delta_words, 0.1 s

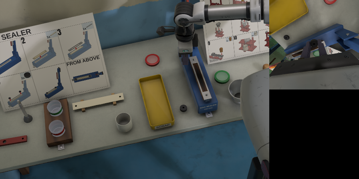R 53 1268 1071, 0 100 0, 2 0 100, 25. Camera 1384, -8 80 59, 99 10 0

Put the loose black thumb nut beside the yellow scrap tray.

R left 24 down 19 near 16 cw 10 close 25
